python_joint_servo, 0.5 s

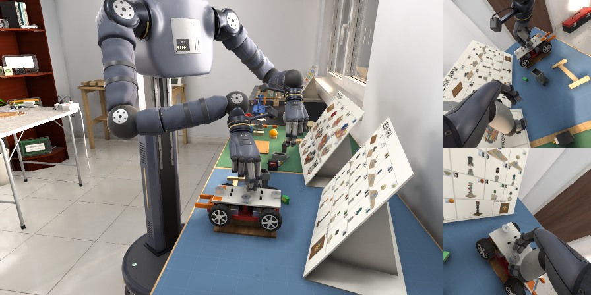R joints 29 19 -53 99 -3 -98 81, 520 -119 857, 0 0 -100, 83 -55 0, 29, tips 15 26 124, 23 69 125, 6 70 125, -10 43 57, -22 42 52. L joints 17 46 -35 116 51 -62 -6, 449 170 895, 0 0 -100, -67 74 0, 37, tips 14 -20 125, 23 -73 125, 7 -73 125, -10 -40 66, -21 -39 59. Torso joints 780. Base. Camera 996 -687 1216, -68 66 -33, 70 72 0
right.servo_j([0.511, 0.331, -0.929, 1.724, -0.045, -1.702, 1.422])
right.gripper.move(0.029)
right.move_thumb(0.015, 0.026, 0.124)
right.move_index(0.023, 0.069, 0.125)
right.move_middle(0.006, 0.070, 0.125)
right.move_ring(-0.010, 0.043, 0.057)
right.move_little(-0.022, 0.042, 0.052)
left.servo_j([0.289, 0.805, -0.607, 2.024, 0.894, -1.075, -0.107])
left.gripper.move(0.037)
left.move_thumb(0.014, -0.020, 0.125)
left.move_index(0.023, -0.073, 0.125)
left.move_middle(0.007, -0.073, 0.125)
left.move_ring(-0.010, -0.040, 0.066)
left.move_little(-0.021, -0.039, 0.059)
torso.move(0.780)
base.move(0.000, 0.000, 0.000)

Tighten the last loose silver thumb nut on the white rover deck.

right.servo_j([0.624, 0.687, -1.058, 1.801, 0.550, -0.989, 0.545])
right.gripper.move(0.037)
right.move_thumb(0.015, 0.020, 0.124)
right.move_index(0.023, 0.071, 0.125)
right.move_middle(0.006, 0.073, 0.126)
right.move_ring(-0.010, 0.040, 0.065)
right.move_little(-0.021, 0.039, 0.058)
left.servo_j([0.289, 0.805, -0.607, 2.025, 0.893, -1.075, -0.106])
left.move_thumb(0.015, -0.020, 0.125)
left.move_little(-0.021, -0.039, 0.060)
